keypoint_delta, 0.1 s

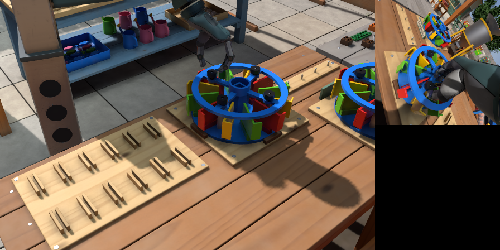R 69 550 919, -6 99 -16, 93 0 -36, 38, tips 15 20 124, 21 73 125, 4 73 125. Base. Camera 680, 0 64 77, 100 0 0

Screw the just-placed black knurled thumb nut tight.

R500519500496500501504501498t500500500i500500500m499501500 B500500500
